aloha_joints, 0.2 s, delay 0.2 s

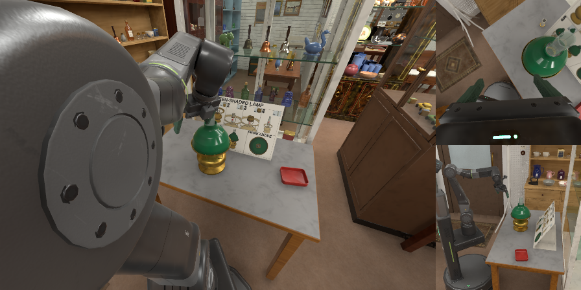R joints 24 -4 89 21 80 137, 382 -123 354, 38 22 -90, 33 -94 -10, 110. Torso joints 330. Camera -90 -31 643, 73 -28 -62, -36 -93 0
[0.419, -0.063, 1.546, 0.369, 1.397, 2.392, 1.00, 0.330]

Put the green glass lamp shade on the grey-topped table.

[0.442, -0.055, 1.557, 0.384, 1.347, 2.376, 1.00, 0.330]
